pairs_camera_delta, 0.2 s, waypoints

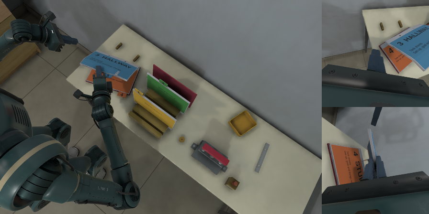R -256 -152 910, -22 -82 52, 16 -56 -81, 7. L -374 -284 957, 58 -6 81, 46 84 -27, 0. Base. Camera 1755, 6 -33 -94

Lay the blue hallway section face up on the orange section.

R: position x=-1 y=+9 z=+35 rotation rx=+13.7 ry=+4.3 rz=-3.6 grip=-7 | L: position x=+0 y=+0 z=+0 rotation rx=+0.3 ry=+0.4 rz=-0.1 grip=+1 | base forward=+0 left=+0 turn_left=+0.0
